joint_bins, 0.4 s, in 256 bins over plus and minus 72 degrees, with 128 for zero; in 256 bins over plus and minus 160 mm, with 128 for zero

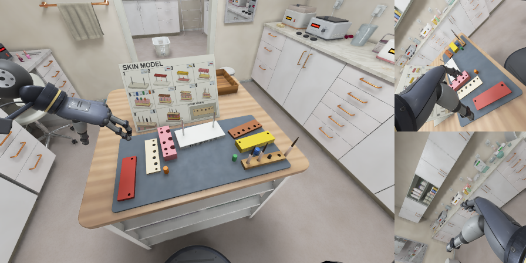R joints 63 102 -16 142 -137 102 -16, 375 -474 523, 98 -20 0, -20 -97 -11, 96, tips 15 -12 123, 21 106 124, 4 106 125, -13 107 122, -28 104 102. L joints 109 74 -99 115 120 -66 -44, 435 244 219, 7 1 -100, -16 99 0, 96, tips 15 12 123, 24 -105 124, 6 -106 125, -10 -40 66, -21 -39 60. Torso joints 695. Base. Head -3 47. Camera 130 -4 557, 69 -4 -73, -5 -100 0

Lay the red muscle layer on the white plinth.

128 128 128 128 128 128 128 255 128 128 128 128 128 128 128 128 128 128 128 128 128 128 128 128 130 128 129 131 125 130 255 128 128 128 128 128 128 128 128 128 128 128 128 128 128 128 128 128 128 128 128 128
